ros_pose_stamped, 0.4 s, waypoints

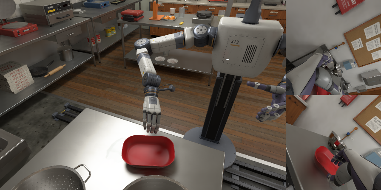R 618 -299 79, 41 6 -91, 79 47 39, 40, tips 15 20 124, 21 74 125, 4 74 125, -12 75 122, -27 77 109. L 573 34 319, 37 -92 11, -92 -35 20, 96, tips 15 12 123, 21 -106 124, 4 -106 125, -13 -107 122, -28 -104 102. Camera 1129 -113 668, -73 -33 -60, -41 91 -2
right_pose: {position: {x: 0.6185, y: -0.2989, z: 0.0795}, orientation: {x: 0.496, y: 0.841, z: 0.133, w: 0.167}}
right_gripper: {position: 0.0395}
right_thumb: {thumb_x: 0.0152, thumb_y: 0.0198, thumb_z: 0.1243}
right_index: {index_x: 0.0210, index_y: 0.0743, index_z: 0.1252}
right_middle: {middle_x: 0.0041, middle_y: 0.0744, middle_z: 0.1251}
right_ring: {ring_x: -0.0125, ring_y: 0.0751, ring_z: 0.1218}
right_little: {little_x: -0.0271, little_y: 0.0767, little_z: 0.1088}
left_pose: {position: {x: 0.5729, y: 0.0336, z: 0.3188}, orientation: {x: 0.589, y: -0.315, z: 0.571, w: 0.477}}
left_gripper: {position: 0.0960}
left_thumb: {thumb_x: 0.0150, thumb_y: 0.0120, thumb_z: 0.1231}
left_index: {index_x: 0.0211, index_y: -0.1056, index_z: 0.1242}
left_middle: {middle_x: 0.0040, middle_y: -0.1062, middle_z: 0.1253}
left_ring: {ring_x: -0.0126, ring_y: -0.1069, ring_z: 0.1215}
left_little: {little_x: -0.0282, little_y: -0.1044, little_z: 0.1022}

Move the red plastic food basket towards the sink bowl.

right_pose: {position: {x: 0.6242, y: -0.3023, z: 0.0669}, orientation: {x: 0.497, y: 0.841, z: 0.133, w: 0.167}}
right_gripper: {position: 0.0328}
right_thumb: {thumb_x: 0.0152, thumb_y: 0.0248, thumb_z: 0.1243}
right_index: {index_x: 0.0210, index_y: 0.0703, index_z: 0.1252}
right_middle: {middle_x: 0.0041, middle_y: 0.0694, middle_z: 0.1251}
right_ring: {ring_x: -0.0125, ring_y: 0.0701, ring_z: 0.1218}
right_little: {little_x: -0.0271, little_y: 0.0707, little_z: 0.1088}
left_pose: {position: {x: 0.5731, y: 0.0338, z: 0.3187}, orientation: {x: 0.589, y: -0.315, z: 0.571, w: 0.477}}
